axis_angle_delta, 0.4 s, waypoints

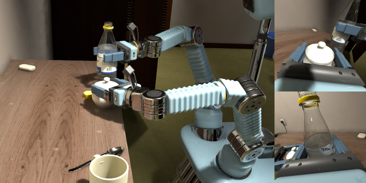R 639 81 1007, 93 37 -2, 37 -93 0, 73. L 633 211 941, 55 -83 -11, -83 -56 0, 85. Camera 731 1200 1398, -18 -88 -43, -98 17 7

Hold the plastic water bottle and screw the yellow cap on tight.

right position: -0.2 0.0 0.5; rotation: -1.00 -0.04 0.03 0.1; gripper: 6.7
left position: 0.3 0.0 0.6; rotation: -0.15 -0.28 0.95 0.5; gripper: 7.5
